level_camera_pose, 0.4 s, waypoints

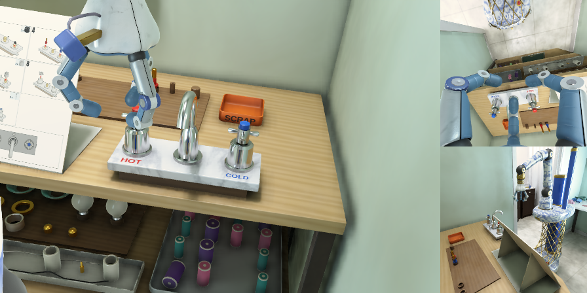R -99 263 487, 0 100 0, -66 0 75, 44, tips 0 -30 132, 26 15 132, -26 15 132. Base. Camera 1372, 5 52 85, 100 -10 0
R475566372500600500434500575044t500500500i500500500m500500500 B500500500

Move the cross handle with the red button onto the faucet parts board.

R475566372499600500433500574045m501500500 B582512487
